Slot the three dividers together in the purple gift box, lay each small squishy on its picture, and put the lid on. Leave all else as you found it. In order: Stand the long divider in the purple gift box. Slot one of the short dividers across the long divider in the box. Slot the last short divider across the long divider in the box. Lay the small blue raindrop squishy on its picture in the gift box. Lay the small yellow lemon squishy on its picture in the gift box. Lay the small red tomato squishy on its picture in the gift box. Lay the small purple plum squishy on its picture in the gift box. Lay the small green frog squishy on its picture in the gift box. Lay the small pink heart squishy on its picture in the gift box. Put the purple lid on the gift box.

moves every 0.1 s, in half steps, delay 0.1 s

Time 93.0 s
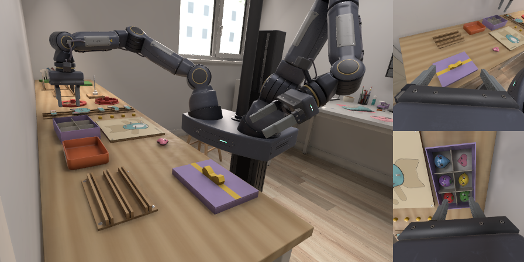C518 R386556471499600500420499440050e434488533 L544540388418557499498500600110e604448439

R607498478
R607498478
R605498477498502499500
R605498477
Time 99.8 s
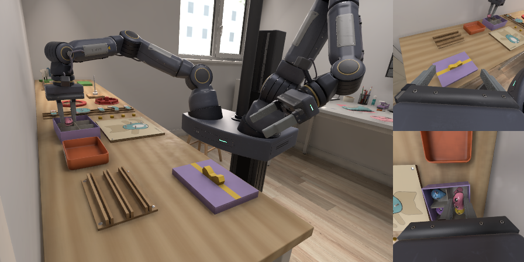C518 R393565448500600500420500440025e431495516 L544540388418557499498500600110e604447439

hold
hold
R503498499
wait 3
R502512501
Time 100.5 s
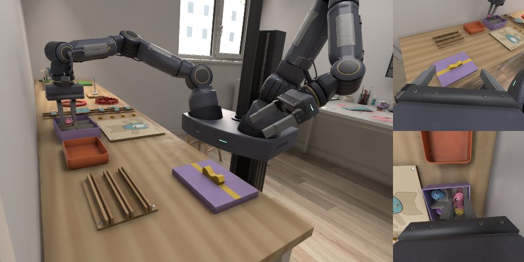C518 R394565448500600500420500440025e431495516 L544540388418557499498500600110e604447439

R502526501500502500500
R502540501
R501546503
R501540503
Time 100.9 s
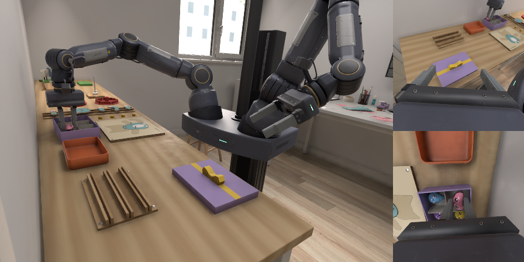C518 R394572448500600500420500440025e430497516 L544540388418557499498500600110e604447439

R502528501499500502514
R502514501
R501504503
hold
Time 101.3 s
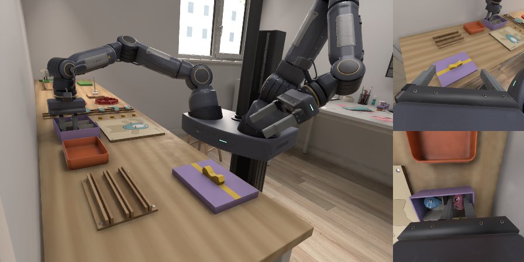C518 R394578448500600500420500440025e429500516 L544540388418557499498500600110e604447439

R502500501
hold
hold
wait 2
R502482501 L512500497500496500500
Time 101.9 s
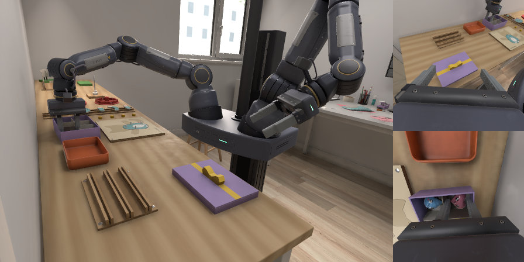C518 R394578448500600500420500440039e429500516 L544540388418557499498500600110e604447439

R502464501 L526500489500492500500
R502442501 L545498480500490500500
R503422499500500500505 L560498471500486500500
R517410492497500497500 L565500469500484500500
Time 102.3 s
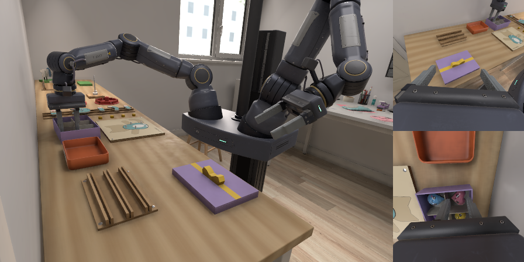C518 R394571448500600500420500440039e430497516 L550540386418557495493500600110e604447440

R538410483493500495500 L562500472500484500500
R565436469490500493500 L548500479500488500500
R587470459485502489500 L530500487500492500500
R596490454484502487500 L513500495
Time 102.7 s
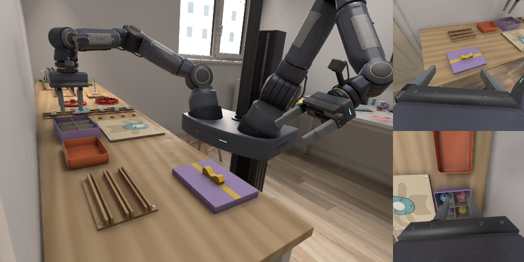C518 R402553444503600495420499440044e434489517 L562540380419557486483500598110e603447438

R598498453482502486500 L504498500
R602500450481500488500
R601500452481500488500
R603500448481502488500
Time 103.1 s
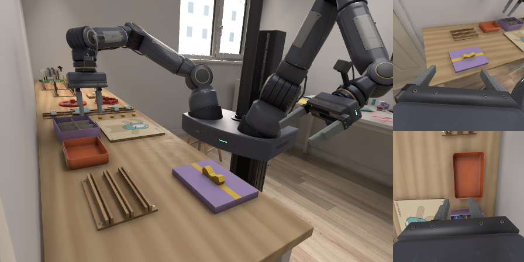C518 R423553433512598482419499441044e435486519 L564540379420557484481500598110e603447438

R600500449482502486500
R598498453482500486500
R598498453481502488500
R602498450479502487500
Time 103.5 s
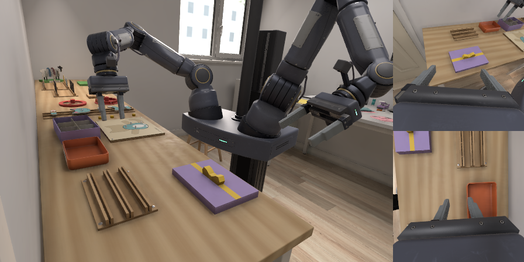C518 R445553422521593469418500442044e435487518 L564540379420557484481500598110e603447438

R599498451481500488500
R597498452481500488500
R598498453482502486500
R601498452482502486500
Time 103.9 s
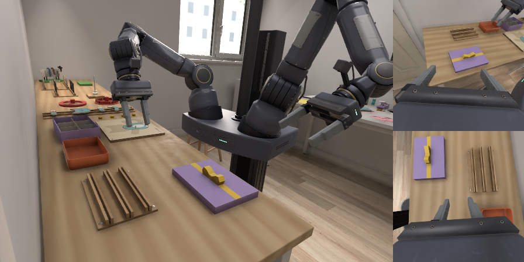C518 R467553411529585456418499443044e436487512 L564540379420557484481500598110e603447438

R599498451481502488500
R596498454481502488500
R598498453481500488500
R601498452481500488500
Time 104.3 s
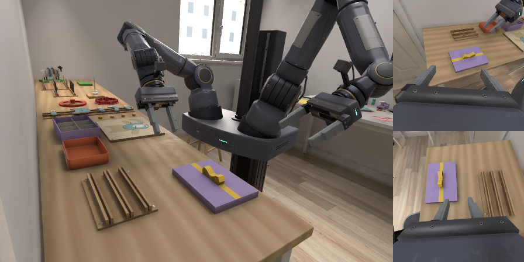C518 R489552400536575445417500445044e438488502 L564540379420557484481500598110e603447438

R596498454481502488500
R595504456481502488500
R590514458483502488500
R565536469488500493500
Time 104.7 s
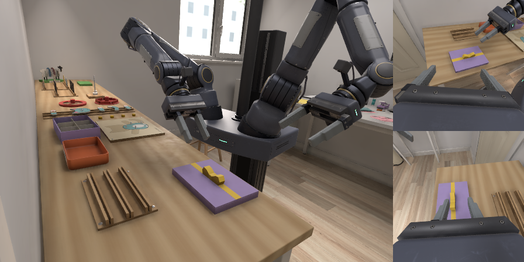C518 R511553389542563435416500445044e447484487 L564540379420557484481500598110e603447438

R533554484493500497500
R510550496
R500528500
R497514503
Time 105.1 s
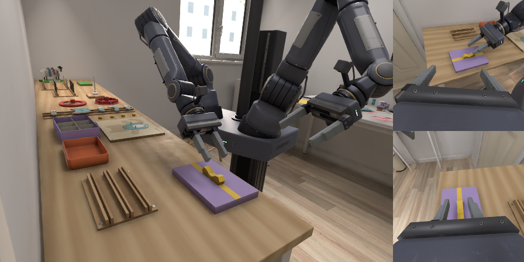C518 R521563384545558432416500445044e463478475 L564541378420557484481500598110e603447438

hold
R499500502
hold
R501500503498500499500
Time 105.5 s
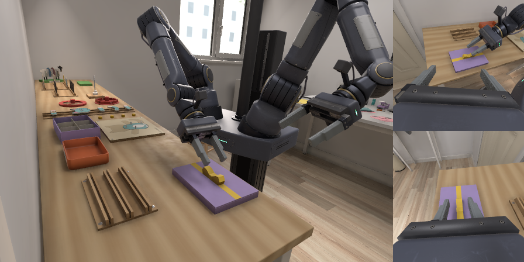C518 R520565384545558432416500445044e465478474 L564540379420557485481500598110e603447438

hold
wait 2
R499498502
R499502502
R500512500
